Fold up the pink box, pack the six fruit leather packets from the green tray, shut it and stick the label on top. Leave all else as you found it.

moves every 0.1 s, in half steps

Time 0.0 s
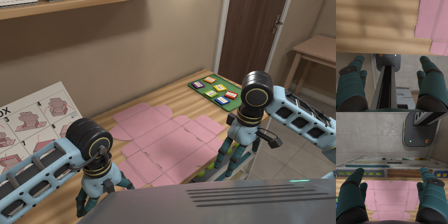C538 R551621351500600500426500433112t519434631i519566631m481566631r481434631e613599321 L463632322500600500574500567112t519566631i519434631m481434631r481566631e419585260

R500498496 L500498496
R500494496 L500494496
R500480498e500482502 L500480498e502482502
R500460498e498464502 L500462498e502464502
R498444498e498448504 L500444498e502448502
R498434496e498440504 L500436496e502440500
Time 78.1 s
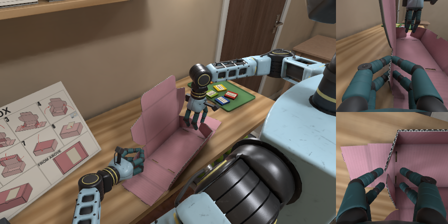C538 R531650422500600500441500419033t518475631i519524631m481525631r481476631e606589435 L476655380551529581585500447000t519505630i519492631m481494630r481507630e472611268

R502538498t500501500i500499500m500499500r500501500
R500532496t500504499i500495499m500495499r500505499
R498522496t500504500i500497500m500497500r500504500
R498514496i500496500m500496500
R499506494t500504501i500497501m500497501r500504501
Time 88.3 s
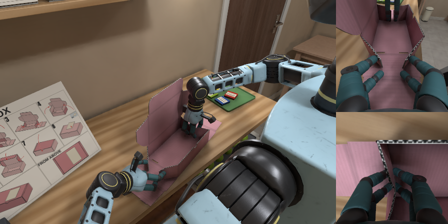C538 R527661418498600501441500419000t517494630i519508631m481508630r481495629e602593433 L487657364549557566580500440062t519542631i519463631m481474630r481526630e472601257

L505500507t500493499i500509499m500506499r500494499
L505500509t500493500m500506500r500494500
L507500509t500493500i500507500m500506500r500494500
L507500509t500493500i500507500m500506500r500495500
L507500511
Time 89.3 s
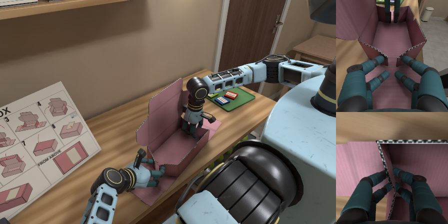C538 R527661418498600501441500419000t517494630i519508631m481508630r481495629e602593433 L490657367549557566580500440035t519528630i519476630m481487629r481513629e472603259

L510500515i500502500
L509500511t500498500
Lt500499500
Lt500500501i500499501m500497501r500502501
Lt500501501i500498501m500497501r500502501
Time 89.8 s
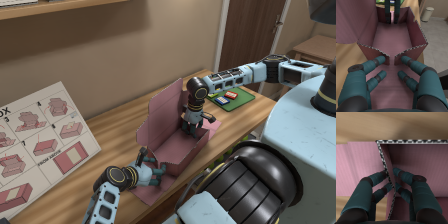C538 R527661418498600501441500419000t517494630i519508631m481508630r481495629e602593433 L491657368549557566580500440031t519526631i519478630m481480630r481521630e472604260

Lm500497501r500503501
Lt500501500m500501500r500499500
L507500511t500497499i500503499m500507498r500493498
L512500519t500494498i500508498m500512497r500488497
L519500528i500506499m500508498r500492498
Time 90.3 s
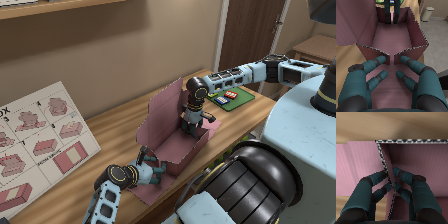C538 R527661418499600501441500419000t517494630i519508631m481508630r481495629e602593433 L492657370549557566580500440026t519523630i519481629m481485629r481515629e472605260

L527500533t500499500i500500501m500498500r500502500
L530500537t500514502i500482503m500478503r500522503
L534500544t500510502i500485503m500484503r500516503
L534500544t500513500i500477502m500483501r500517501
L535500546t500523499i500465501m500479500r500521500
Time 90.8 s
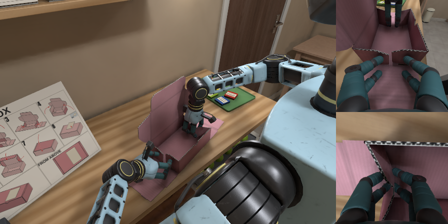C538 R528661419499600502441501420000t518493631i519507630m481505629r481491631e603593433 L496657376549556567581500441046t518533631i519470630m481467631r481533631e472609264

L532500540t500528499i500461499m500480500r500520500
L521500526t501524498i500467497
L511500513t501515497i500478495
L509500509
L509500509t500496501i500508502m500507500r500493500
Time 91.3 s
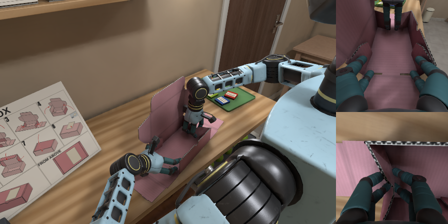C538 R528661419500600501441501419000t518493631i519507630m481505629r481491631e602593433 L499657380549557566580500440099t519556630i519441630m481450631r481550631e472612269

L509500509t500487502i500521503m500517500r500483500
L509500509t500480502i500531502m500525499r500475499
L505500507t500484500i500524500m500516499r500483499
L504500504t500496499i500509499m500502500r500498500
L504500504t500505500i500495500m500491501r500509501
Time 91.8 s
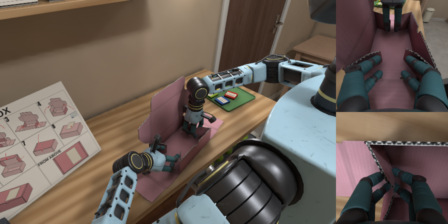C538 R528661419499600501441501419000t518493631i519507630m481505629r481491631e602593433 L501657382549557566580500440051t519537631i519469632m481470631r481530631e472613270

L504500504t500508500i500489500m500487501r500513501
Lt500508500i500488500m500488500r500512500
Lt500506500i500490500m500491500r500509500
Lt500505500i500492500m500494500r500507500
L482500478m500495500
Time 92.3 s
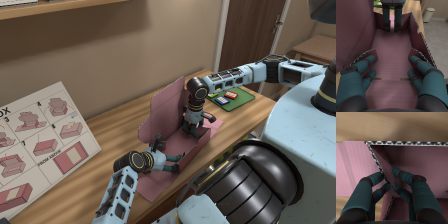C538 R528661419499600501441501419000t518493631i519507630m481505629r481491631e602593433 L501657382549557566580500440073t519546632i519457632m481455632r481545632e472613271

L459498445t500503499i500495499r500504499
R500514496 L438496419t500503499m500497499
R500508496 L431496408t500492500i500510499m500510500r500490500
R500502496 L435490413487490491500t500480499i500521498m500527497r500473498
R500496496 L444484424470472477500t500476497i500528496m500534495r500466495
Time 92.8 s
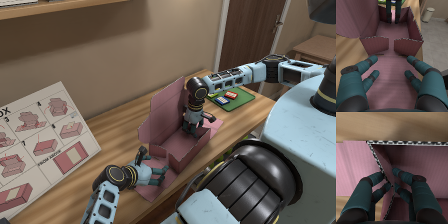C538 R528661418500600501441501419000t518493631i519507630m481506629r481492631e602593433 L489656366548558566582496443050t519534631i519467631m481469631r481531631e471603259

L453476435453456465500t500498500i500502500m500501500r500499500
R502496498 L462472444442444456500t500496501i500503501m500500501r500500501
L467470450439438449500t500496500i500505500m500504500r500496500
L469476454439434445500t500499500i500500501m500501500r500499500
L469482454444430442500t500497499i500504499m500504499r500496499
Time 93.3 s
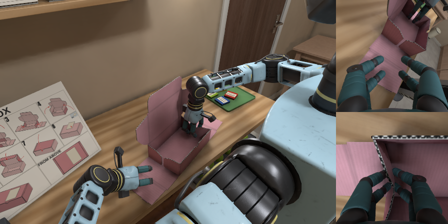C538 R528660418500600500441500419000t518494631i519507630m481506629r481492631e602593433 L481651355544568559587452490036t519527631i519475631m481477631r481523631e470587252

L467488454448428440500t500499501i500499501m500497501r500503501
R502504498 L467494452450426438500
R502510498 L469500454452426439500
R502516498 L476512463461438448500r500501500
R504518500 L486524478470454461500
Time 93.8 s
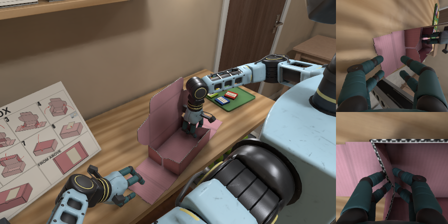C538 R528661418500600501441500419000t518494631i519507630m481506629r481492631e602593433 L474651346543569558552428547035t519525632i519474632m481475631r481525631e471578250

R504518500 L495524489482472476500
L500516498
hold
L502502502
hold
hold
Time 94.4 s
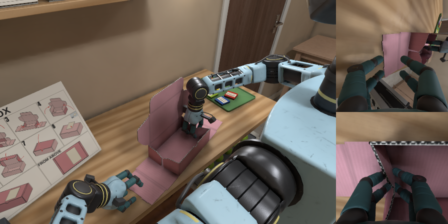C538 R528661418499600501441500419000t518494631i519507630m481506629r481493631e602593433 L474654345544569558542428555035t519525632i519474632m481475631r481525631e470579250

hold
L505506507498500502500
L509512511496500504500
L511518513494500503500
L510520515493500505500
L510520515493500505500
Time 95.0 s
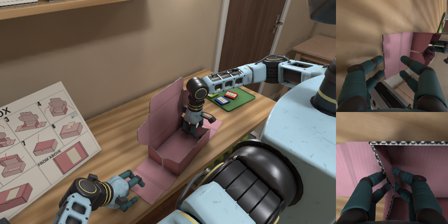C538 R528661418499600501441500419000t518494631i519507630m481506629r481493631e602593433 L475656347542571556543430557035t519525632i519474632m481475631r481525631e470583251

L512518515493500505500
L512514515
L512506515
L512502515i500499500
L512502517
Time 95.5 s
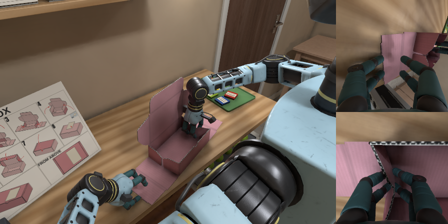C538 R528661418499600501441500419000t518494631i519507630m481506629r481493631e602593433 L476659349541574554545433559033t519525632i519476631m481476631r481525631e470587252

hold
Li500498500m500498500
L505502507
hold
L505498507
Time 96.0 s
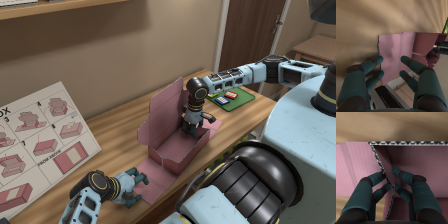C538 R528661418499600501441500419000t518494631i519507630m481506629r481493631e602593433 L477659351540574553545433559035t519525632i519474631m481474631r481525631e470588253

L506494505
L506490505
L504486504i500501500
L504484504i500502500m500501500
L504484504i500503500m500502500
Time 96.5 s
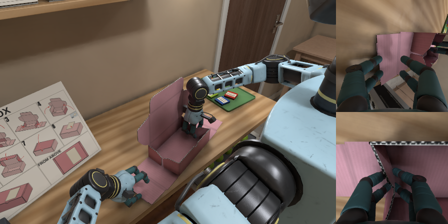C538 R528661418499600501441500419000t518494631i519507630m481506629r481493631e602593433 L478657351541574554545433559037t519525632i519472631m481472631r481525631e470587253

L505482507m500503500
L505480507i500504500
L507478509
L509476511i500505499m500505499
L510472515i500506499
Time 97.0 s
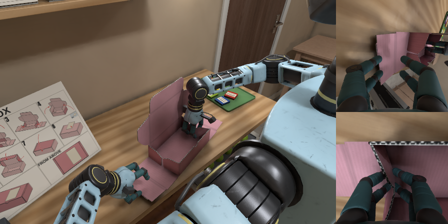C538 R528661418499600501441500419000t518494631i519507630m481506629r481493631e602593433 L478653352540574553545433559037t519525632i519472632m481472632r481525631e470585252

L514470520
L517470526i500507499m500506499
L523470531
L528474537i500507499m500506499
L532480542
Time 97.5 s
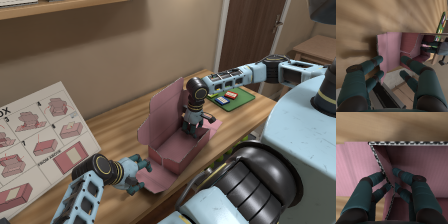C538 R528661418499600501441501419000t518494631i519507630m481506629r481493631e602593433 L481646355540575553545434560034t519525632i519475631m481475631r481525631e469586253

L537488548502500498500
L537496548
L528502537i500498502m500497502
Li500494503m500493503
Li500491503m500490503
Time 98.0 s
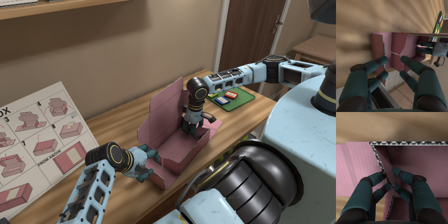C538 R528661418499600501441500419000t518494631i519507630m481506629r481493631e602593433 L486644362540574554545433559025t519525632i519484629m481484629r481525631e468593258

Li500489503m500488503
Li500487503m500486503
Li500486503m500485503
Li500485503m500483503
Li500484503m500482503
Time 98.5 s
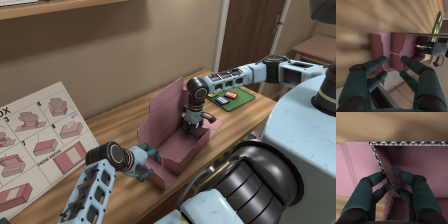C538 R528661418499600501441500419000t518494631i519507630m481506629r481493631e602593433 L486643363540574554545433559028t519525632i519481629m481481629r481525631e468593258

Li500483503m500482503
Li500483503m500481503
Li500482503m500480503
L498510498t500506499i500475502m500474502r500506500
L481510474502500496500i500474502m500472502
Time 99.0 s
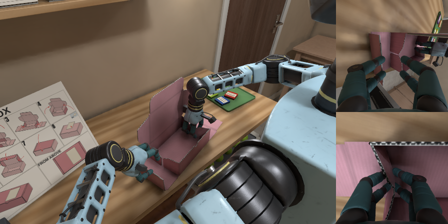C538 R528661418499600501441500419000t518494631i519507630m481506629r481493631e602593433 L486643362540574554545433559033t519527631i519477630m481478630r481526631e468592257

L461514448t500505500i500473502m500471502
L452534437505500494500t500506500i500470500m500468499r500507500
L458550443t500505500i500477498m500476498
L468556460504500496500i500503500m500502500
L482560478504500498500i500514500m500515501
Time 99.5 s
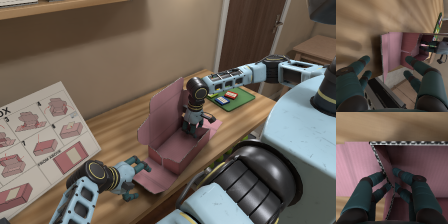C538 R528661418499600501441500419000t518494631i519507630m481506629r481493631e602593433 L478649352542572556543430557071t519535631i519447631m481446630r481535631e470583251

L504550504506500497500i500516501m500517501
L521532526506500497500i500510500m500511500
L536512544509500495500
L539496552511500493500m500503500e496538520
L535476548515500490500
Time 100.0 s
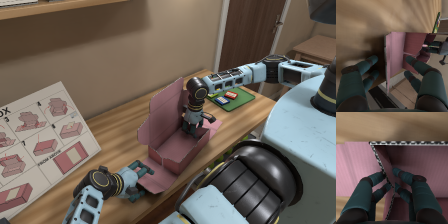C538 R528661418499600501441500419000t518494631i519507630m481506629r481493631e602593433 L481655355544568559541426554056t519536631i519463631m481463631r481536631e470591254

L530458539518500486500
L525444531524498484500
L523436529528494483500
L523436529532492481500
L527440533534492479500
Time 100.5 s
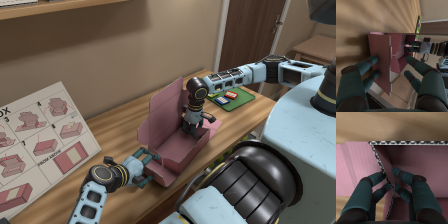C538 R528661418499600501441500419000t518494631i519507630m481506629r481493631e602593433 L487644363550551570531414541057t519536631i519463631m481462631r481536631e470591254

L530444539537492478500i500502500
L533452546535492477500m500503500
L539464552532494479500i500501500
L541474553528494481500m500503500
L532486540519496488500
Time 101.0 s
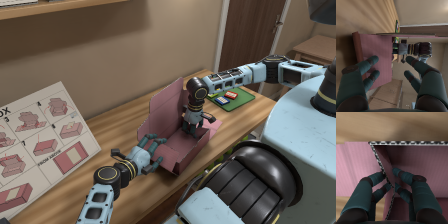C538 R528661418499600501441500419000t518494631i519507630m481506629r481493631e602593433 L493634372552526581516403521055t519536631i519464631m481465631r481536631e472598255

hold
hold
L504500504m500499500
Lm500498500
hold
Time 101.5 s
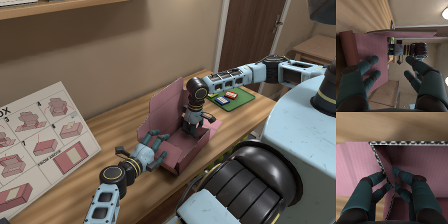C538 R528661418499600501441500419000t518494631i519507630m481506629r481493631e602593433 L495633375552521583513402516055t519536631i519464631m481466631r481536631e473602256

L491504489m500497500
L473508467e515494475
L459520447m500496500e524496464
L454534439498502502500e530504463
L456548443496502504500m500495500e533516469
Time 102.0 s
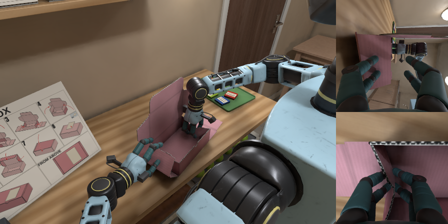C538 R528661418499600501441500419000t518494631i519507630m481506629r481493631e602594433 L489637366552521583513402517055t519536631i519464631m481466631r481536631e476601251

L463558450494500503500e537530478
L472566463493500505500m500496501e537544488
L482572476493500505500m500498501e530544499
L491560489493500505500m500501500e520534504
L498538496
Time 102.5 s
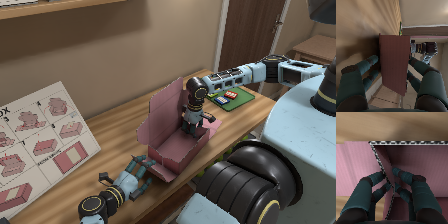C538 R528661418499600501441500419000t518494631i519507630m481506629r481493631e602593433 L484650360551526582516404521055t519536631i519464631m481462631r481536631e482608249

Lm500502500
Lm500502500
hold
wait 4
L500500500
hold
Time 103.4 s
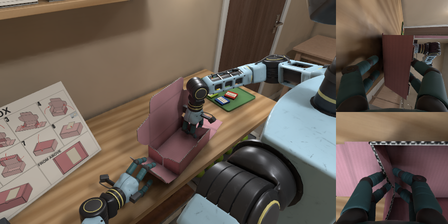C538 R528661418499600501441500419000t518494631i519507630m481506629r481493631e602593433 L484651360551527582517404522055t519536631i519464631m481464631r481536631e483609249

hold
hold
L504496504t500507500i500493500m500493500r500507500
L505494507t500517500i500483500m500483500r500517500
L505494509
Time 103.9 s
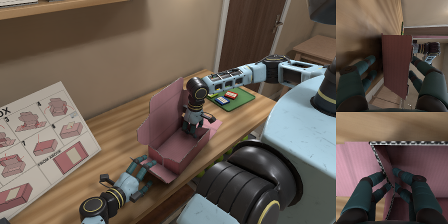C538 R528661418499600501441500419000t518494631i519507630m481506629r481493631e602593433 L484650360551527582517404522076t519547631i519454632m481454631r481546632e482609249

L505494509502500498500
L507492509
L509492511
L511492513
L512492515
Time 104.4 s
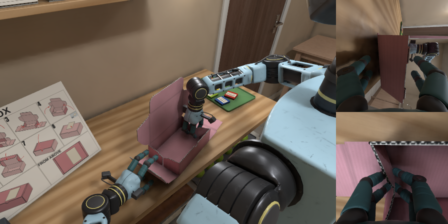C538 R528661418499600501441500419000t518494631i519507630m481506629r481493631e602593433 L486649362551526582516403521088t519553631i519448631m481447631r481552631e482610249

L514494518502498498500
L518494520
L520490524504498498500
L523482529504498496500
L521470528507498495500
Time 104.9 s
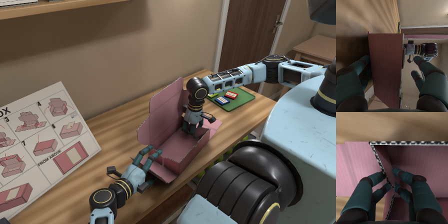C538 R528661418499600501441500419000t518494631i519507630m481506629r481493631e602593433 L489647366551523583514403519089t519553631i519448631m481447631r481552631e483612251

L521462526509498495500
L521460528509500495500
L525462533507500495500
L528468539504500496500
L530476539m500502501
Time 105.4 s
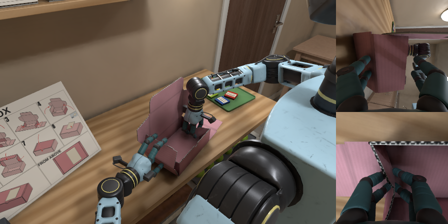C538 R528661418499600501441500419000t518494631i519507630m481506629r481493631e602593433 L493640372551518584511402514089t519553631i519447631m481445631r481552631e482614253

L523484531m500503501
Lm500505501
Lm500506501
Lm500507501
Lm500508501
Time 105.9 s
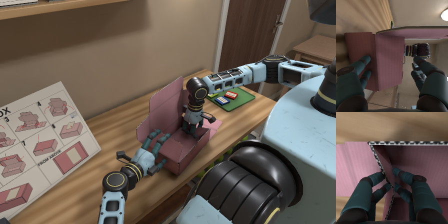C538 R528661418499600501441500419000t518494631i519507630m481506629r481493631e602593433 L496638375551518584511402514089t519553631i519447631m481444630r481552631e481614255

hold
L504504502500498500500t500488500i500512500m500515501r500489500
R504514500 L502512500500496502500
R504512500 L502520498498494504500t500488500i500511500m500514501r500489500
R504510500 L502526498498492504500t500495500i500504500m500513501r500491500
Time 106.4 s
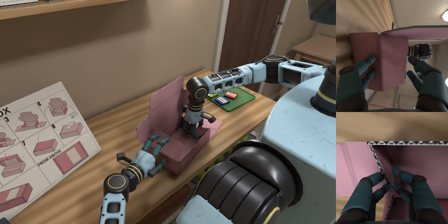C538 R528661418499600501441500419000t518494631i519507630m481506629r481493631e602593433 L495640375549519585512402516065t519540631i519458631m481453631r481542631e481614255

L502526500495492506500t500495500i500505500m500512500r500496500
L502524500495492506500i500505500m500505500r500496500
L504524500493492507500m500505500
L504524500493492507500i500500499m500501500r500500499
L504524502491492509500t500495499i500506499m500507500r500493499
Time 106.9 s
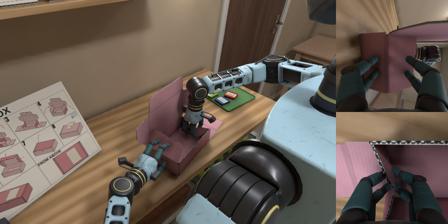C538 R528661418499600501441500419000t518494631i519507630m481506629r481493631e602593433 L495645375544525586515403520057t519536631i519463631m481460631r481537631e481613254

L504520502491492511500t500490499i500514498m500515499r500486498
L506518505486492515500t500487498i500520497m500521497r500480497
L507512507482490520500t500504501i500497501m500500501r500503501
L505508509477486526500t500502501i500499501m500501501r500501501
L507504511477486528500t500499501i500501501m500501501r500498501
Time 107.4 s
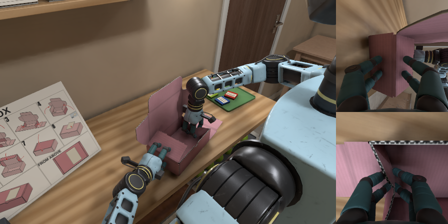C538 R528661418500600501441501419000t518494631i519507630m481506629r481493631e602593433 L496649375533541585526409533042t519530631i519472631m481470631r481530631e475605256

L507500513477486528500t500491499i500510499m500509499r500489499
L504502515477484530500t500493499
L500506518474480537500t500501500i500497500m500502500r500500501e532572517
L495508524471476545500t500499501i500499501m500500501r500502501e553606530
L489510525470472551500t500498500i500504499m500506499r500495499e569626548
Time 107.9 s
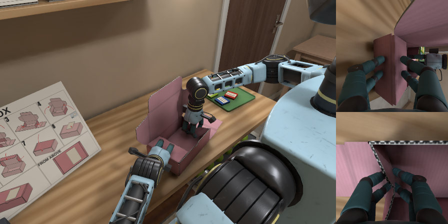C538 R528661418499600501441501419000t518494631i519507630m481506629r481493631e602593433 L497650378512561578542425551030t519524631i519477631m481471631r481529631e475610259

L485512525470472553500t500495499i500509498m500509498r500489498e578626563
L486510521472474551500t500496499e581614571
L488510519473478549500e583598575
L493508513475482548500i500502500e577578570
L493510511477484546500e570562562
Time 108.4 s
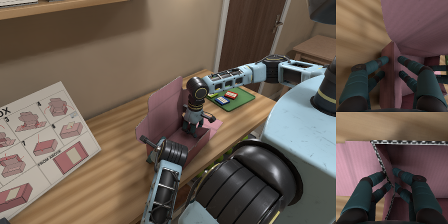C538 R528661418499600501441500419000t518494631i519507630m481506629r481493631e602593433 L493652381477572565555454570017t519519630i519486629m481477630r481522630e490631272

L495510508481486544500t500499499i500502499m500506499r500493498e565548551
L493510505485488543500t500498499i500503499m500506499r500493498e562538539
L496510504490490539500t500495499i500507498m500509498r500489498e560532524
L496510504494492538500t500494499i500507498m500510498r500488497e559526514
L496512502496492536500t500494499i500508498m500510498r500487497e557522508
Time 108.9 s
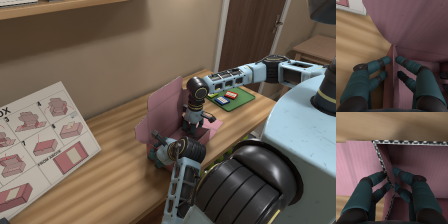C538 R528661418499600501441500419000t518494631i519507630m481506629r481493631e602593433 L492652383453567558559475577008t519514629i519490628m481483629r481518629e502639280

L496512502496494534500t500506503i500490504m500497503r500502502e556518502
R502508498 L496516502495494524500t500508503i500487504m500496503e542512500
R502506498 L496518500494496515500t500508502i500486503m500495502r500502502
R502502498 L498518498491498511500t500502500i500495501m500498501
R502500498 L502514498487500511500i500500499
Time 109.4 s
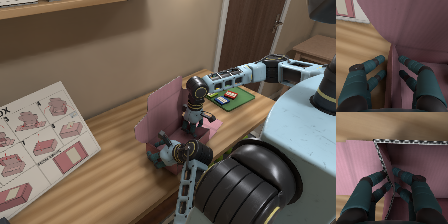C538 R528661418499600501441500419000t518494631i519507630m481506629r481493631e602593433 L491654383442561555560486579027t519521631i519478632m481479632r481524632e510642280

R502498498 L502514500485500512500i500502500m500501500r500496500
R502496496 L502514500483500512500i500502500r500494500
L502514500482500514500i500501500r500493499
L502516500482500514500r500493499
L502516500482498514500r500493498
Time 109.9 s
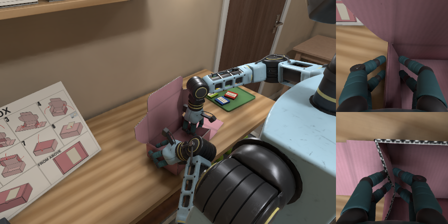C538 R528661418500600500441500419000t518494631i519508631m481506630r481493631e602593433 L492656384438562548561500579024t519521631i519480631m481480632r481523632e511642285

L500514498484498514500r500492498
L498510498
L498508496r500493498
Lr500493498
Li500501500
L497500494500500498500r500493498
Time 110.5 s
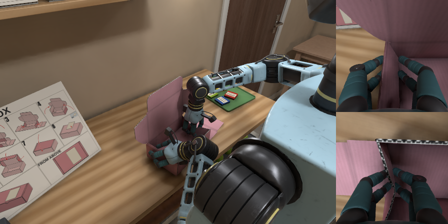C538 R528661418500600500441500419000t518494631i519508631m481507630r481493631e602593433 L492657384434561544560507580025t519521631i519479631m481480632r481521631e512643288

L497494492507500495500m500500499
L495488489511500491500
L495486489511500489500i500502499
L497488492509500493500m500501500
Lr500493498
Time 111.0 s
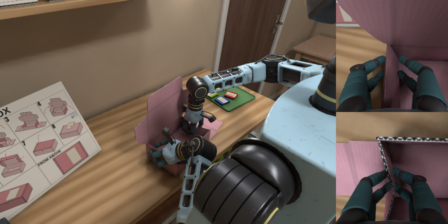C538 R528660418500600500441500419000t517494631i519508631m481507630r481493631e602593433 L492654383437561548560499580024t519521631i519480631m481479631r481520631e512642285

R502500500
Li500499500
hold
hold
L498502496t500495500i500504501m500505500r500498500e490498499
L499502494500500498500r500499500e490498499
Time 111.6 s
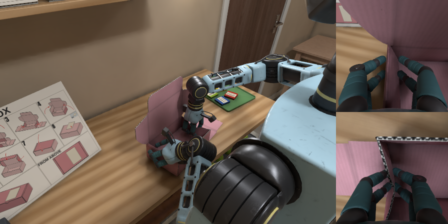C538 R528660418500600500441500419000t517494631i519508631m481507630r481493631e602593433 L492654383438561549560498580022t519519631i519481631m481480631r481520631e511642284

L497502494t500495500i500504500m500501500r500499500
Lt500495500i500505500m500499500r500499500
Lt500495500i500506499
L498500496t500495500i500505500
L498500496500500498500t500499499i500502499m500503499r500496498
